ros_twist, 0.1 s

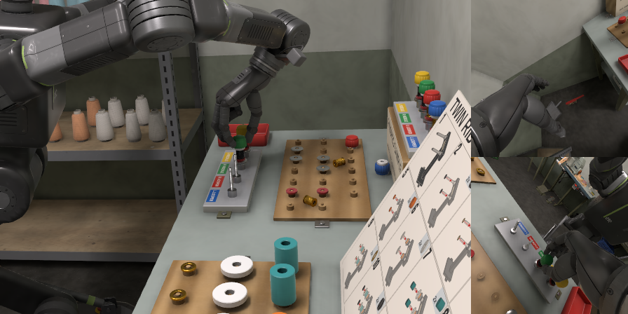R 471 -200 79, -3 -1 -100, -98 -17 3, 19, tips 13 30 124, 24 64 125, 6 65 126, -10 43 56, -22 42 51. L 468 253 196, 0 0 -100, -100 0 0, 96, tips 15 12 123, 21 -106 124, 4 -106 125, -13 -107 122, -28 -104 102. Base. Camera 363 -1309 508, 8 92 -39, 99 -12 -7

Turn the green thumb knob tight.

right_twist: {linear: {x: -0.006, y: -0.008, z: -0.001}, angular: {x: 0.01, y: 0.01, z: -2.08}}
right_gripper: {position: 0.004}
right_thumb: {thumb_x: 0.000, thumb_y: 0.000, thumb_z: 0.000}
right_index: {index_x: 0.000, index_y: 0.000, index_z: 0.000}
right_middle: {middle_x: 0.000, middle_y: 0.000, middle_z: 0.000}
right_ring: {ring_x: 0.000, ring_y: 0.000, ring_z: 0.000}
right_little: {little_x: 0.000, little_y: 0.000, little_z: 0.000}
left_twist: {linear: {x: -0.001, y: -0.003, z: 0.001}, angular: {x: 0.00, y: 0.00, z: 0.00}}
left_gripper: {position: 0.096}
left_thumb: {thumb_x: 0.000, thumb_y: 0.000, thumb_z: 0.000}
left_index: {index_x: 0.000, index_y: 0.000, index_z: 0.000}
left_middle: {middle_x: 0.000, middle_y: 0.000, middle_z: 0.000}
left_ring: {ring_x: 0.000, ring_y: 0.000, ring_z: 0.000}
left_little: {little_x: 0.000, little_y: 0.000, little_z: 0.000}
cmd_vel: {linear: {x: 0.000, y: 0.000}, angular: {z: 0.00}}
